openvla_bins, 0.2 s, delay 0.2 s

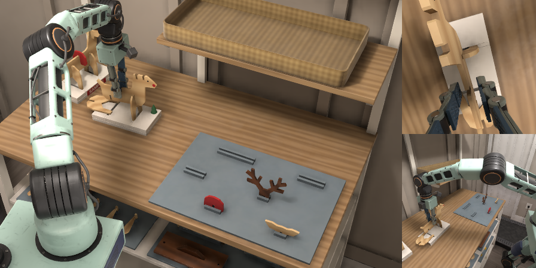R -257 -145 1885, 4 75 66, -40 62 -67, 28. Base. Camera 2085, 0 -75 -67

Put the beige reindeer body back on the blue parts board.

125 128 131 123 130 125 52 128 128 128
